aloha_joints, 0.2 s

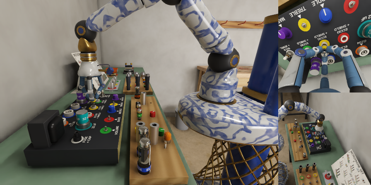R joints -18 42 -25 81 19 61 -50, 600 19 110, 0 0 -100, 77 64 0, 14, tips 0 -15 145, 13 7 146, -14 8 145. Torso joints 555. Base. Camera 435 577 318, -5 -95 -32, -100 5 1
[-0.308, 0.741, -0.430, 1.416, 0.329, 1.057, -0.876, 0.10, 0.000, -0.015, 0.145, 0.013, 0.007, 0.146, -0.014, 0.008, 0.145, 0.555, 0.000, 0.000, 0.000]

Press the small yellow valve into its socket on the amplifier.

[-0.305, 0.753, -0.425, 1.418, 0.332, 1.043, -0.878, 0.00, 0.000, 0.006, 0.133, -0.013, -0.009, 0.127, 0.013, -0.008, 0.126, 0.554, 0.000, 0.000, 0.000]
